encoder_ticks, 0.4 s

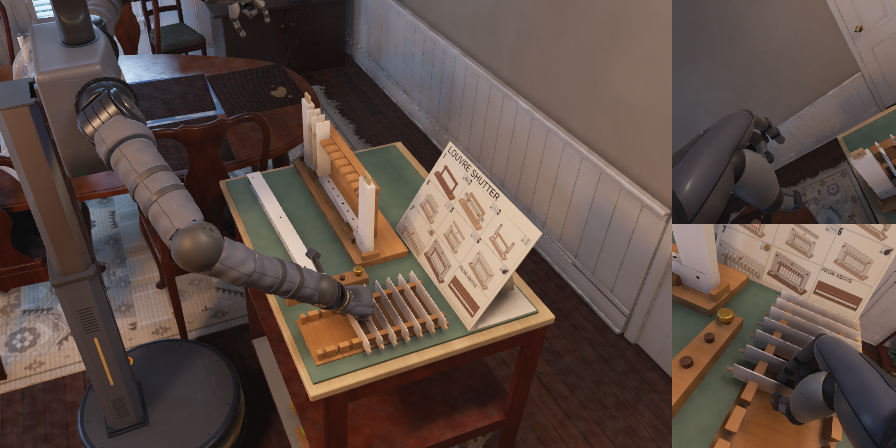R joints 33 68 -72 72 128 -16 -29, 491 -446 50, -1 34 -94, 100 -3 -2, 5, tips 15 32 124, 16 62 125, 6 43 74, -10 40 66, -21 39 59. L joints 91 74 -72 131 53 -75 62, 518 284 493, 35 2 -94, -94 -5 -35, 43, tips 15 -7 124, 15 -86 125, 6 -43 74, -10 -40 66, -22 -39 59. Torso joints 901. Base. Camera 47 -1435 1191, 30 72 -63, 92 -39 -1
2422,2817,1224,2870,3501,1865,1723,5,15,32,124,16,62,125,6,43,74,-10,40,66,-21,39,59,3087,2889,1228,3539,2651,1190,2756,43,15,-7,124,15,-86,125,6,-43,74,-10,-40,66,-22,-39,59,901,0,0,2048

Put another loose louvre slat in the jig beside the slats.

2422,2818,1223,2870,3500,1865,1724,1,15,35,124,16,58,125,6,44,74,-10,41,65,-21,40,59,3087,2889,1228,3539,2651,1190,2756,43,15,-7,124,15,-86,125,6,-43,74,-10,-40,66,-22,-39,59,901,0,0,2048
